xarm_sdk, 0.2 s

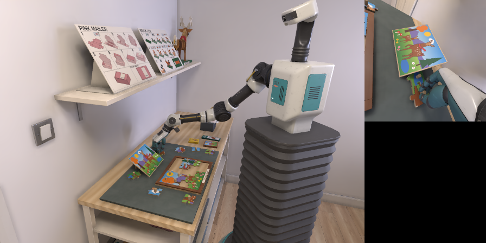R 491 -510 37, -2 -4 -100, 99 13 -3, 3, tips 15 37 125, 24 53 126, 6 57 125, -10 42 59, -21 40 54. Base. Camera 784 775 742, -31 -88 -36, -95 32 1
arm.set_servo_cartesian([491.0, -509.5, 36.7, -178.4, 2.2, 97.7])
arm.set_gripper_position(23)
arm.move_thumb(15.2, 37.4, 124.5)
arm.move_index(23.8, 53.0, 125.8)
arm.move_middle(5.7, 57.1, 125.0)
arm.move_ring(-9.6, 41.7, 59.3)
arm.move_little(-21.3, 40.3, 53.8)
base.move(0.0, 0.0, 0.0)

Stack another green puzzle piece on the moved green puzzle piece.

arm.set_servo_cartesian([491.8, -509.4, 35.4, -178.4, 2.3, 97.7])
arm.set_gripper_position(0)
arm.move_thumb(14.8, 44.3, 122.5)
arm.move_index(23.3, 50.9, 125.1)
arm.move_middle(5.7, 53.1, 123.4)
arm.move_ring(-9.8, 41.9, 59.5)
arm.move_little(-21.0, 40.3, 53.8)
